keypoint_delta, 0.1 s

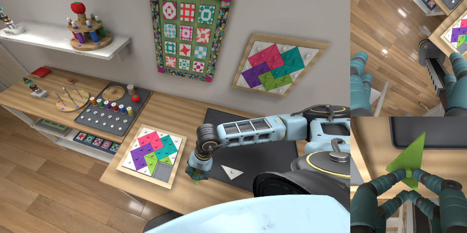R 88 603 170, -7 97 -22, 95 -1 -32, 7, tips 19 -11 131, 19 12 131, -19 6 130, -19 -6 130. L -515 131 175, 0 100 0, 93 0 36, 112, tips 19 66 131, 19 -66 131, -19 -66 131, -19 66 131. Base. Head -21 52. Camera 684, 0 79 61, 100 0 0

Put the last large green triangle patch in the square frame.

R421499511491501514471501507t500508497i500486494m500490495r500510495 L499500500501500500501500499 B500500500
